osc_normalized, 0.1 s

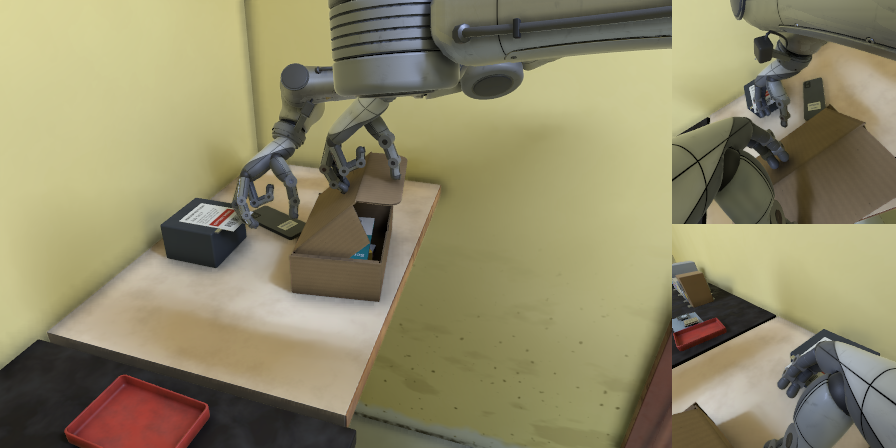R 765 -109 87, -40 45 -80, 85 51 -13, 58, tips 12 13 134, 25 89 135, 8 85 134, -11 43 71. L 590 -129 182, -30 -5 -95, -94 -15 31, 74, tips 11 -6 134, 26 -96 135, 7 -96 135, -11 -44 71. Base. Camera 377 637 544, 29 -82 -50, -94 -33 -1

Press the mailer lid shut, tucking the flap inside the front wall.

[-0.012, 0.002, -0.008, 0.005, -0.001, 0.006, -0.16, 0.000, 0.000, 0.000, 0.000, 0.000, 0.000, 0.000, 0.000, 0.000, 0.000, 0.000, 0.000, -0.003, -0.001, 0.001, 0.000, 0.000, 0.000, -0.41, 0.000, 0.000, 0.000, 0.000, 0.000, 0.000, 0.000, 0.000, 0.000, 0.000, 0.000, 0.000, 0.000, 0.000, 0.000]
